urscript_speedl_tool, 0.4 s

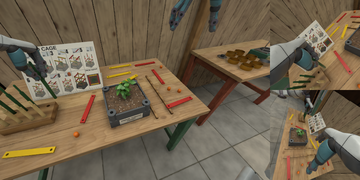R 223 100 467, 1 100 0, -98 1 22, 119, tips 21 -14 152, 30 130 154, 6 130 154. L -389 246 353, 0 100 -3, 2 -3 -100, 3, tips 22 -45 153, 34 -66 154, 9 -70 154. Base. Head -32 43. Camera 494, 0 68 73, 100 0 0

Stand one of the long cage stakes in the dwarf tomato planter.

speedl(in_tool([0.000, 0.000, 0.000, 0.00, 0.00, 0.00]), a=5) # right
rq_move(0) # right
set_thumb([0.000, 0.000, 0.000]) # right
set_index([0.000, 0.000, 0.000]) # right
set_middle([0.000, 0.000, 0.000]) # right
speedl(in_tool([0.226, 0.016, -0.086, 0.01, 0.01, 0.00]), a=5) # left
rq_move(255) # left
set_thumb([0.000, 0.000, 0.000]) # left
set_index([0.000, 0.000, 0.000]) # left
set_middle([0.000, 0.000, 0.000]) # left
set_base([0.000, 0.000, 0.000])
set_head([0.00, 0.00])
